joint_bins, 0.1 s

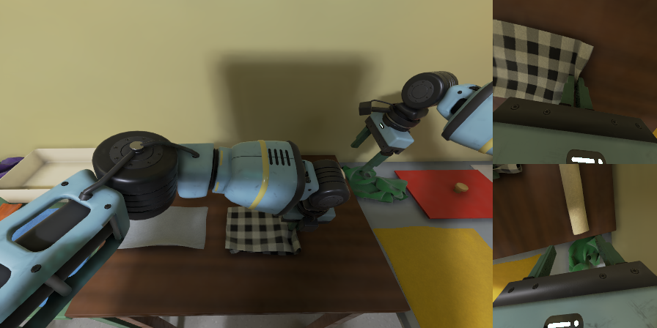R joints 112 50 -86 78 95 -80 -64, 606 -326 957, 13 21 -97, 99 2 13, 76. L joints 111 -13 -106 72 82 -79 87, 453 -129 843, 14 8 -99, 0 -100 -9, 6. Torso joints 425. Base. Head 0 45. Camera 185 0 1337, 71 0 -70, 0 -100 0

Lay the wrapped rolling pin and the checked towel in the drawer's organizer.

128 128 128 129 128 128 128 177 133 133 132 136 130 124 130 13 128 128 128 128 128 128
